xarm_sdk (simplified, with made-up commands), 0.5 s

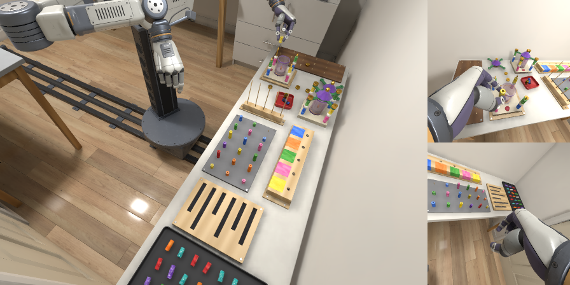R 485 -194 1010, 0 1 -100, 97 -26 0, 17, tips 15 24 125, 15 69 126, 6 43 74, -10 40 66, -22 39 60. L 427 391 955, 38 -59 -72, -84 -54 0, 2, tips 15 -34 124, 16 -58 125, 7 -45 63, -10 -43 56, -22 -42 51. Base. Camera 1014 -471 1517, -44 38 -81, 61 79 4
right.set_servo_cartesian([484.8, -193.5, 1010.2, 179.9, -0.3, 75.1])
right.set_gripper_position(155)
right.move_thumb(15.2, 23.9, 124.7)
right.move_index(15.2, 69.3, 125.5)
right.move_middle(6.5, 43.5, 74.3)
right.move_ring(-9.6, 40.5, 65.8)
right.move_little(-21.7, 39.3, 59.8)
left.set_servo_cartesian([427.2, 390.9, 954.8, -179.8, -44.2, -57.4])
left.set_gripper_position(20)
left.move_thumb(15.0, -34.2, 123.9)
left.move_index(15.8, -58.3, 125.4)
left.move_middle(6.8, -44.7, 63.5)
left.move_ring(-9.9, -43.1, 56.4)
left.move_little(-21.7, -41.8, 51.0)
base.move(0.0, 0.0, 0.0)

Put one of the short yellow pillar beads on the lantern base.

right.set_servo_cartesian([485.1, -193.4, 1009.8, 179.9, -0.3, 75.1])
right.set_gripper_position(157)
right.move_thumb(15.3, 24.0, 124.8)
right.move_index(15.1, 68.9, 125.5)
right.move_middle(6.3, 43.2, 73.9)
right.move_ring(-9.6, 40.6, 65.8)
right.move_little(-21.5, 39.1, 59.1)
left.set_servo_cartesian([427.1, 390.8, 945.2, -180.1, -45.2, -57.2])
left.set_gripper_position(0)
left.move_thumb(15.9, -37.5, 122.9)
left.move_index(16.8, -55.1, 124.3)
left.move_middle(6.8, -44.2, 66.1)
left.move_ring(-9.8, -42.0, 59.0)
left.move_little(-21.2, -40.7, 53.5)
base.move(0.1, 0.1, 0.0)
